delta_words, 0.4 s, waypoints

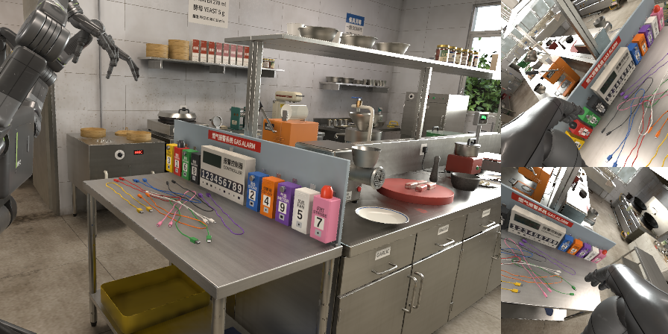R -499 -36 1280, 0 100 0, 96 0 26, 96, tips 15 -12 123, 21 106 124, 4 106 125, -13 107 122, -28 104 102. L -563 12 1746, 0 100 0, -97 0 -26, 96, tips 15 12 123, 21 -106 124, 4 -106 125, -13 -107 122, -28 -104 102. Base. Camera 526, 1 21 98, 100 -6 0

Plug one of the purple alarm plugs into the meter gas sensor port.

R left 1 up 1 tipaway 0 L left 1 up 1 tipaway 0 close 15i496500500m501551480r500543492l502529507 B500500500
